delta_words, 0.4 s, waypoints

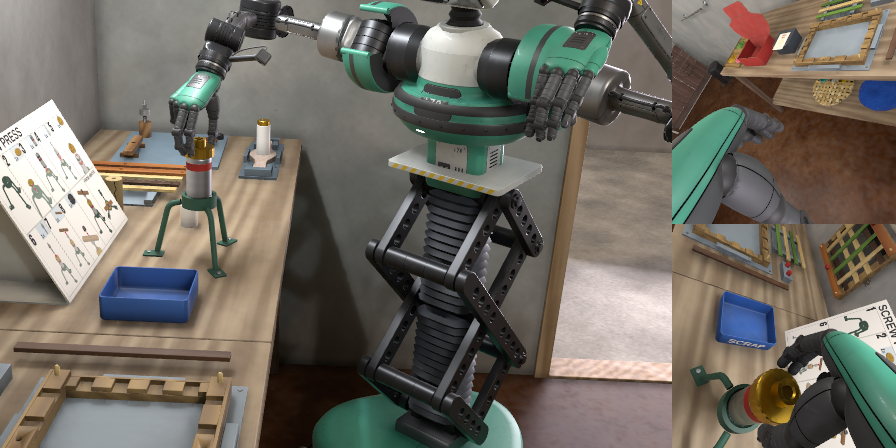R -240 439 1563, -1 100 0, -46 0 -89, 63, tips 15 8 124, 24 85 125, 6 86 126, -10 40 63, -22 40 58. L 327 274 1182, 0 100 0, 65 0 76, 96, tips 15 12 123, 21 -106 124, 4 -106 125, -13 -107 122, -28 -104 102. Base. Camera 1472, 2 35 94, 100 -5 0

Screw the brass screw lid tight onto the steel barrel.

R left 1 ccw 43 close 1t499499500i500500500m500500500r500500503l500499501 L right 0 tipaway 0 B500500500
